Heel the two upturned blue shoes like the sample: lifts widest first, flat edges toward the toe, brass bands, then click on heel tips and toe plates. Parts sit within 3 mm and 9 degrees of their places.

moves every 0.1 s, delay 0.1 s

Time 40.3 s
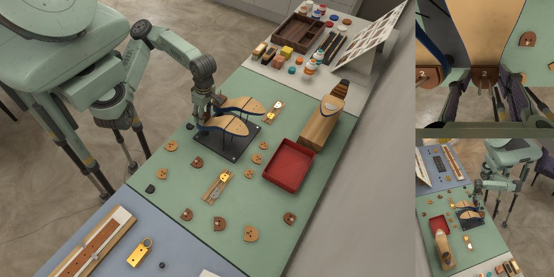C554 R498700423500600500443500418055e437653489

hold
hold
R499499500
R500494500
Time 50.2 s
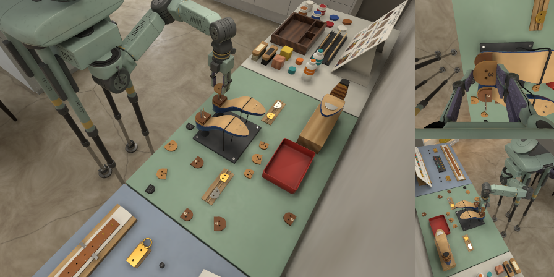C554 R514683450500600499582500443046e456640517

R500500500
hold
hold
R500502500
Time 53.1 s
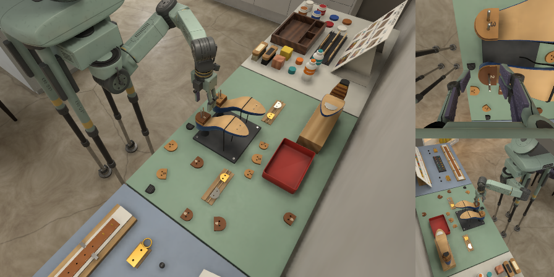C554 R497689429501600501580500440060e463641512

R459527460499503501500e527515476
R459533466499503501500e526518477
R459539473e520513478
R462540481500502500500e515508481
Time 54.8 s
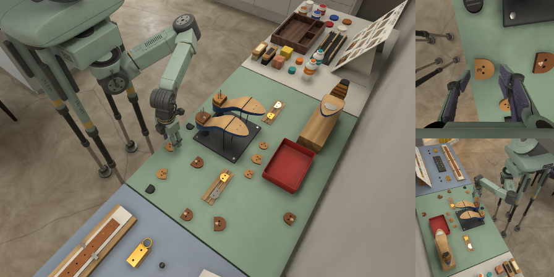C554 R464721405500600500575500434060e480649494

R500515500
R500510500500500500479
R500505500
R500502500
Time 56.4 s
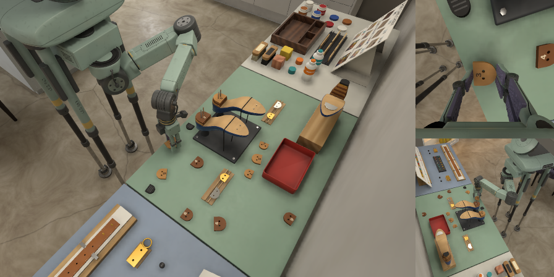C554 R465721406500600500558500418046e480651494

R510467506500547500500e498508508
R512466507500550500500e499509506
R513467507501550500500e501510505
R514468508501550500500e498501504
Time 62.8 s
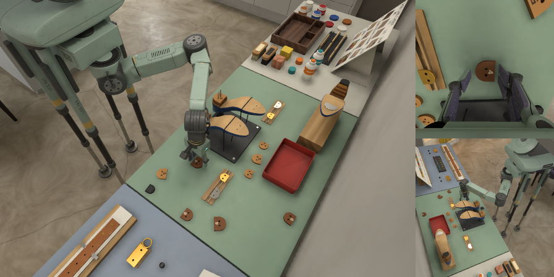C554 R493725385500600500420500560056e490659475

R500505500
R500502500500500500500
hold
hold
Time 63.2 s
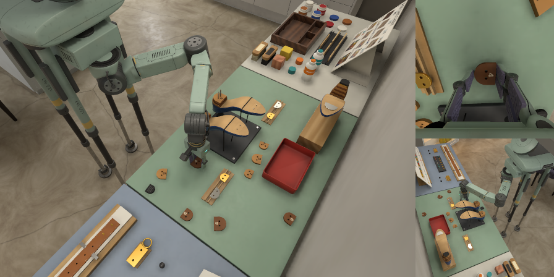C554 R493727385500600500421500561044e490661475

hold
hold
hold
R501496501500496500500
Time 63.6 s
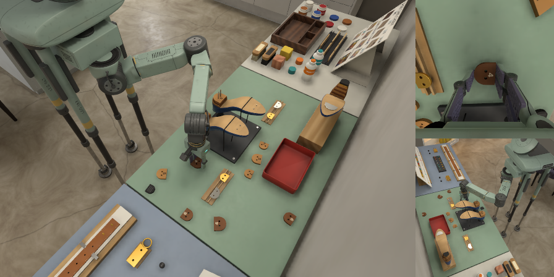C554 R493727385500600500421500561043e490661475

R501491503500491500500
R501483506500481500500
R500477509500471500500
R501472511500461500500
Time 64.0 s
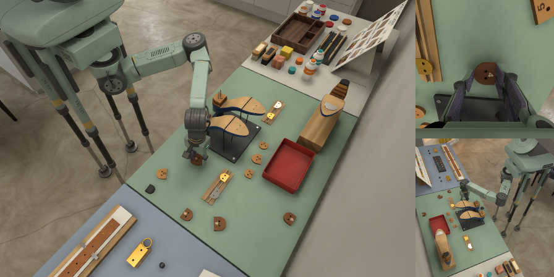C554 R493722387500600500410500544043e489658477

R501470512500455500500
R502470513500454501500
R501470513500454501500e491484511
R502470513500452500500e493490511
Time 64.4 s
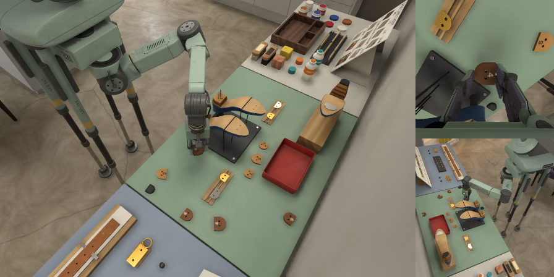C554 R494709392500600500402500480043e485648481

R502471514501453500500e492488511
R502471515501453500500e493493511
R502472516500453500500e490489512
R502474518500453500500e490492513
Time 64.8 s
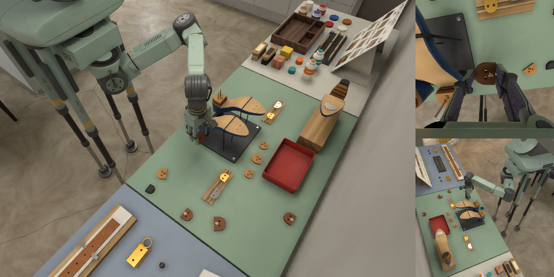C554 R494696398500600499438500421043e481644487

R502475520501454500500e489490514
R502477522500453501500e485486516
R503479524500452501500e486491518
R503485527501453500500e485494520
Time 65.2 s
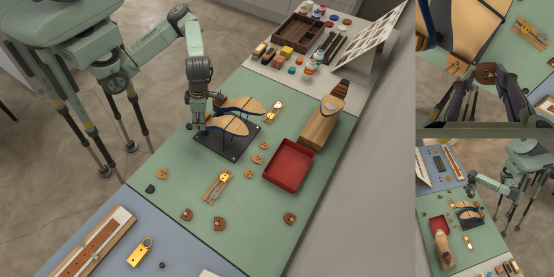C554 R495686407500600499502499400043e476639493

R504490529501453500500e482492522
R503494530501455500500e485500522
R502499527500459500500e486502521
R503503520500469500500e487499516
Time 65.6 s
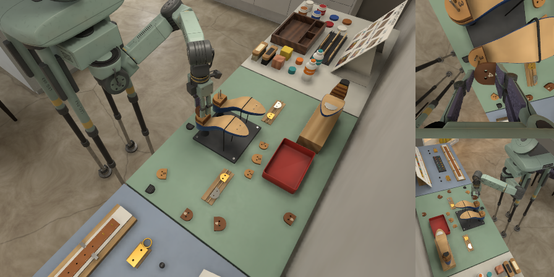C554 R496682419500600500564500423043e469638502

R502502514500478501500e492501510
R500501507500489501500e499505505
hold
hold
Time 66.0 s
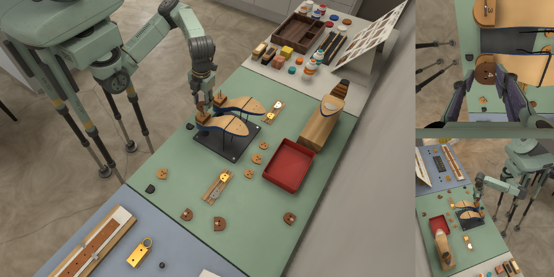C554 R497683424500600499583500444043e465639508

hold
R501502500
R501505501
R500509500
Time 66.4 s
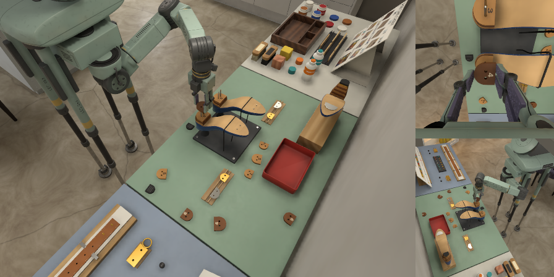C554 R497683424500600500582500443043e465639507

R500513500
R500521500
R501526500500499499500
R501522500
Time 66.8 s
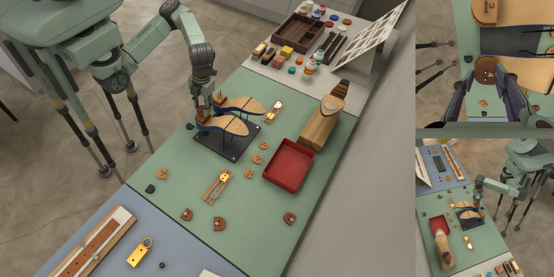C554 R496691424500600500582500443043e466641509

R501513500500500500500
R501507500
hold
hold
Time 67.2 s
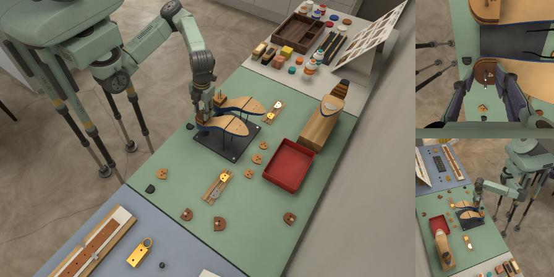C554 R497696424500600500583500444043e467643509

R501501500500500500510
R501501500500500500509
hold
hold
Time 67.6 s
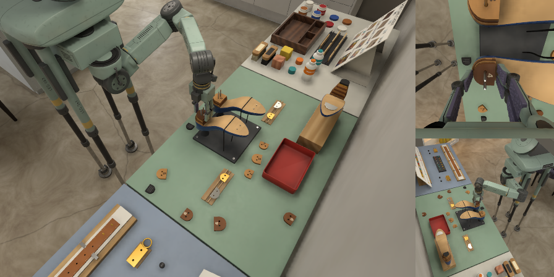C554 R497696424500600500583500444052e467644509

R499498500
R500494500
R500487498500501500500
R501477492500506500500
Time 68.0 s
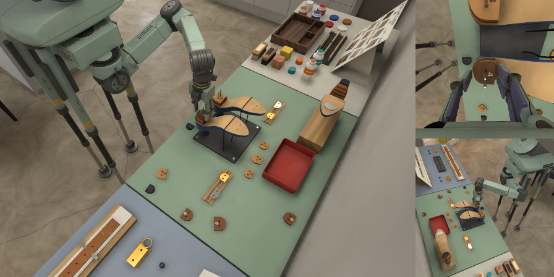C554 R497694424500600500583500444052e466643509

R502469484500513500504
R505467470500522500500
R507472456500530500500e527496456
R509482445500536500500e532503446
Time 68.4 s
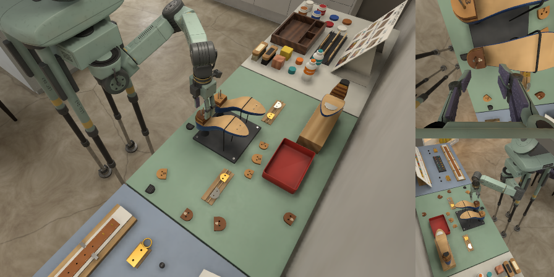C554 R498681415500600500567500425056e470639502

R510493438500541500500
R510506437500542499500
R510515438500541499500
R510523439499541499500
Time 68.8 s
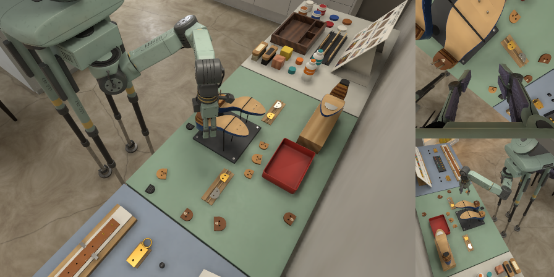C554 R503680390500600500514501401056e483641478

R510529440499541499500
R510533443499541499500
R509536443499542500500
R509538444499541500500
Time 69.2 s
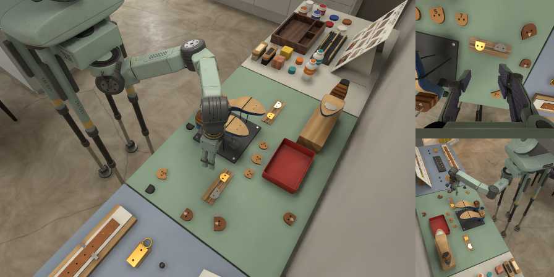C554 R508693362499600501449500414056e491652448

R509539444499542499500
R510538445499541499500
R509538446499541499500
R509535449498538499500
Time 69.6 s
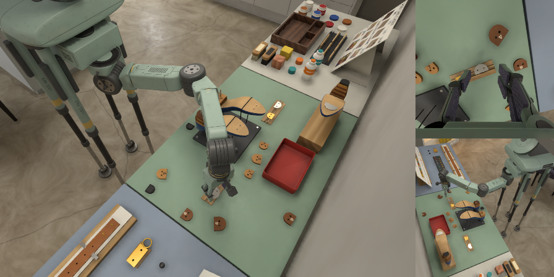C554 R512707342499600501413499451056e490659430

R508529454498534499500
R506519466499525498500
R504511479499515498500
R503505490499507499500
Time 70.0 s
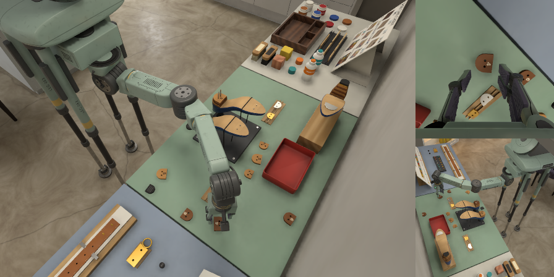C554 R514717325499600501400499493056e482665409

R502502496
hold
hold
hold
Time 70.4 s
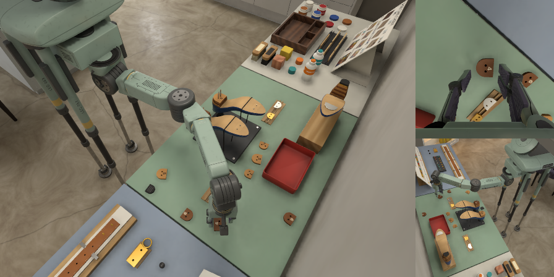C554 R515718323500600500400500497056e481666406

hold
R500505500
R500510500
R500516500500501500500
R500518501
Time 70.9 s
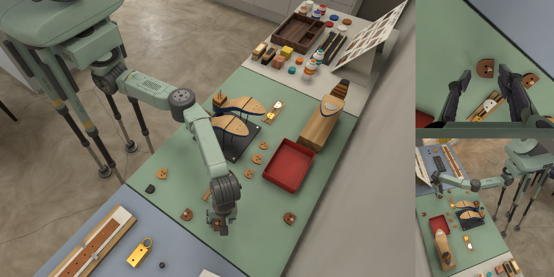C554 R515720323500600500400500497056e481667406

R500516501
R500510500500500500479
R500505500
R500503500
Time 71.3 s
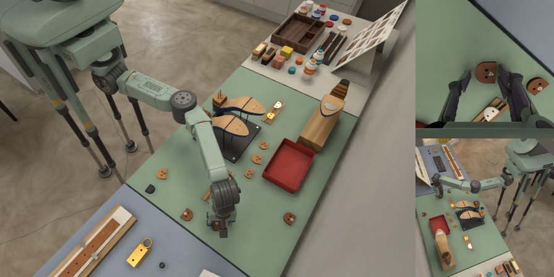C554 R515726323500600500400500498056e482670407

hold
hold
hold
hold
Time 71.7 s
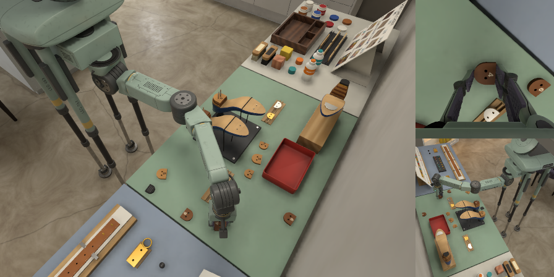C554 R515727323500600500400500498043e482671407

hold
R500494503500497500500
R500486508500493500500
R500474518500486500500
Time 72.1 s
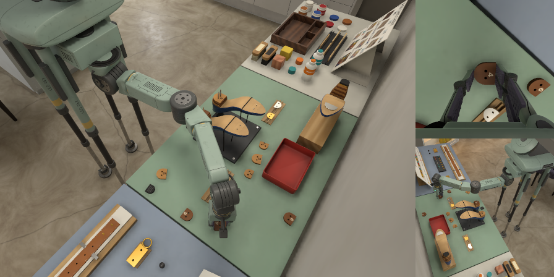C554 R515726324500600500400500496043e482670408

R501463528500479500500
R501456536500473500500
R501453543500469501500
R501454548500467501500
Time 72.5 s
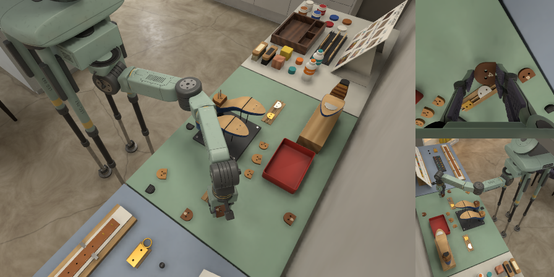C554 R515712334501600500405501468043e487663420

R501457550501467501500
R501460554501466501500e506481548
R501464556501465501500
R501470557501466501500
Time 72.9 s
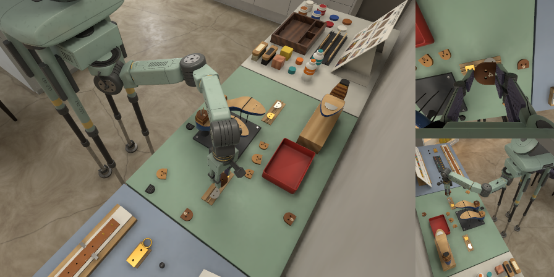C554 R515694355501600499431500427043e491653441

R501474560501467501500
R501478562500467501500
R501483564500467501500
R501488565501467501500
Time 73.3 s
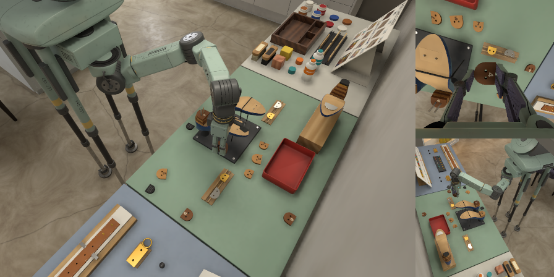C554 R515683381501600499474499403043e489647464

R501492564501467501500
R501496567501466501500
R501499566500467501500e476500552
R501502567500466501500
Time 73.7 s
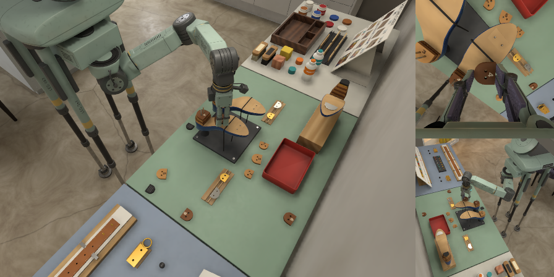C554 R514679408501600500522499402043e480643488

R501505565500466501500
R501507563501468501500
R501507557501471501500
R501506544501477501500
